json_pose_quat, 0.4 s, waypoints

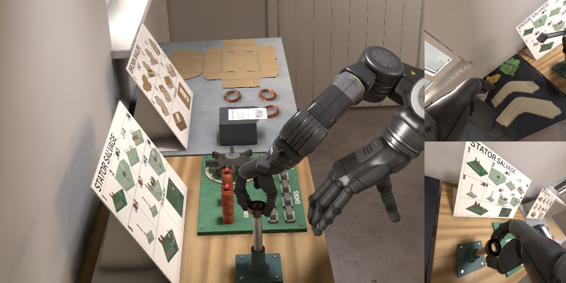R 654 -65 165, 0 0 -100, 75 -67 0, 35, tips 15 21 124, 24 71 125, 6 71 125, -10 41 57, -22 41 51. L 527 283 360, -1 0 -100, -100 0 1, 96, tips 15 12 123, 21 -106 124, 4 -106 125, -13 -107 122, -28 -104 102. Base. Camera 723 1145 939, 1 -89 -45, -100 1 -5
{"right": {"position": [0.654, -0.065, 0.165], "rotation": [0.002, -0.913, -0.409, 0.000], "gripper": 0.035, "thumb": [0.015, 0.021, 0.124], "index": [0.024, 0.071, 0.125], "middle": [0.006, 0.071, 0.125], "ring": [-0.010, 0.041, 0.057], "little": [-0.022, 0.041, 0.051]}, "left": {"position": [0.527, 0.283, 0.360], "rotation": [0.002, 0.707, -0.707, -0.002], "gripper": 0.096, "thumb": [0.015, 0.012, 0.123], "index": [0.021, -0.106, 0.124], "middle": [0.004, -0.106, 0.125], "ring": [-0.013, -0.107, 0.122], "little": [-0.028, -0.104, 0.102]}, "base": [0.000, 0.000, 0.000]}

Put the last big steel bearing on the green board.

{"right": {"position": [0.645, -0.130, 0.168], "rotation": [0.001, -0.914, -0.405, 0.001], "gripper": 0.020, "thumb": [0.016, 0.034, 0.121], "index": [0.023, 0.065, 0.124], "middle": [0.006, 0.064, 0.123], "ring": [-0.010, 0.043, 0.056], "little": [-0.021, 0.042, 0.051]}}
